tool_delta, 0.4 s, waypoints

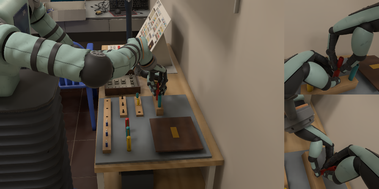R 56 565 1081, -1 100 -1, 83 2 56, 3, tips 12 32 104, 20 46 105, 5 50 105. L 58 595 1086, 7 58 -81, -100 0 -9, 7, tips 12 -30 104, 20 -49 105, 6 -49 106. Base. Camera 661, 0 48 88, 100 0 0

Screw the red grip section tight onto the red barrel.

R500502499499501597497t503514494i498493498m500491496 L500500499500500500493t501486495i498506497m499511495 B500500500
